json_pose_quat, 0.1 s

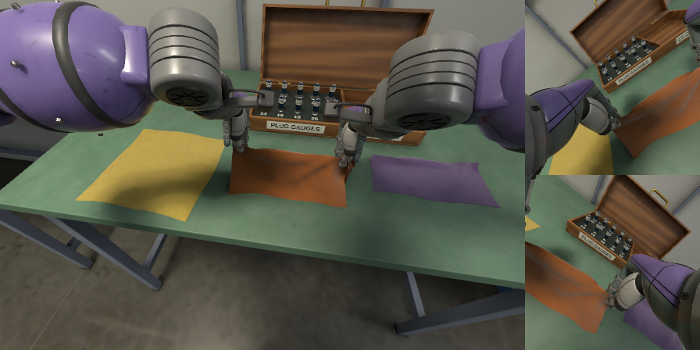R 507 -96 95, 0 0 -100, 100 1 0, 0, tips 13 36 124, 21 49 125, 4 51 125, -13 47 122. L 504 106 107, 2 0 -100, -100 1 -2, 0, tips 17 -37 124, 22 -51 126, 4 -46 123, -13 -47 122. Base. Head 9 49. Camera 183 12 388, 65 10 -75, 15 -99 0
{"right": {"position": [0.507, -0.096, 0.095], "rotation": [0.003, -0.702, -0.712, -0.001], "gripper": 0.000, "thumb": [0.013, 0.036, 0.124], "index": [0.021, 0.049, 0.125], "middle": [0.004, 0.051, 0.125], "ring": [-0.013, 0.047, 0.122]}, "left": {"position": [0.504, 0.106, 0.107], "rotation": [0.005, -0.704, 0.710, -0.007], "gripper": 0.000, "thumb": [0.017, -0.037, 0.124], "index": [0.022, -0.051, 0.126], "middle": [0.004, -0.046, 0.123], "ring": [-0.013, -0.047, 0.122]}, "base": [0.000, 0.000, 0.000], "head": [0.151, 0.850]}

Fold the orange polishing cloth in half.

{"right": {"position": [0.502, -0.097, 0.114], "rotation": [0.003, -0.702, -0.712, 0.000], "thumb": [0.019, 0.068, 0.109], "index": [0.019, 0.030, 0.116], "middle": [0.005, 0.042, 0.121]}, "left": {"position": [0.501, 0.105, 0.122], "rotation": [0.004, -0.704, 0.710, -0.006], "thumb": [0.019, -0.068, 0.110], "index": [0.018, -0.029, 0.116], "middle": [0.005, -0.041, 0.120]}}
